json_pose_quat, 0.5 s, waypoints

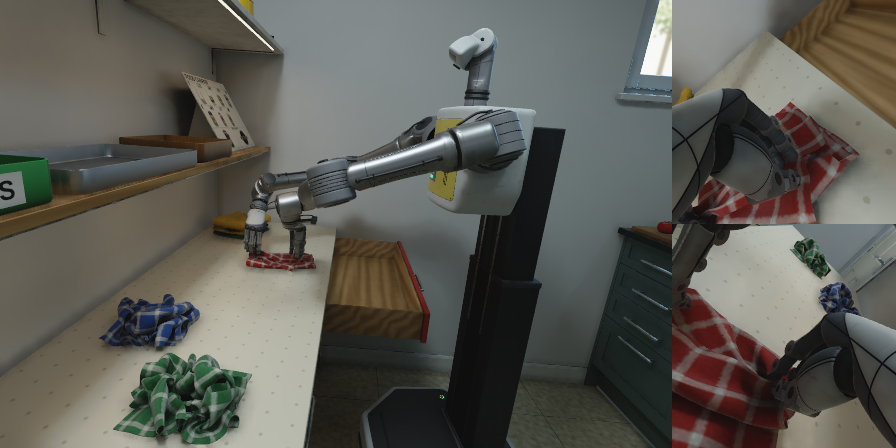R 690 -248 846, 8 9 -99, 6 99 9, 0, tips 19 51 132, 29 60 136, 6 59 136, -12 53 132. L 534 -208 852, 0 -2 -100, 18 98 -2, 9, tips 16 -38 134, 25 -63 135, 6 -63 135, -11 -64 132. Base. Camera 514 1059 1313, -8 -96 -26, -100 7 7
{"right": {"position": [0.690, -0.248, 0.846], "rotation": [0.039, 0.031, 0.998, 0.045], "gripper": 0.000, "thumb": [0.019, 0.051, 0.132], "index": [0.029, 0.060, 0.136], "middle": [0.006, 0.059, 0.136], "ring": [-0.012, 0.053, 0.132]}, "left": {"position": [0.534, -0.208, 0.852], "rotation": [0.001, 0.093, 0.996, -0.010], "gripper": 0.009, "thumb": [0.016, -0.038, 0.134], "index": [0.025, -0.063, 0.135], "middle": [0.006, -0.063, 0.135], "ring": [-0.011, -0.064, 0.132]}, "base": [0.000, 0.000, 0.000]}

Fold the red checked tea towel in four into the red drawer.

{"right": {"position": [0.690, -0.249, 0.845], "rotation": [0.037, 0.036, 0.997, 0.051], "thumb": [0.022, 0.081, 0.115], "index": [0.020, 0.038, 0.125], "middle": [0.006, 0.047, 0.129], "ring": [-0.012, 0.054, 0.132]}, "left": {"position": [0.561, -0.195, 0.842], "rotation": [0.000, 0.182, 0.983, -0.008], "thumb": [0.017, -0.038, 0.134]}, "base": [0.001, 0.000, 0.000]}
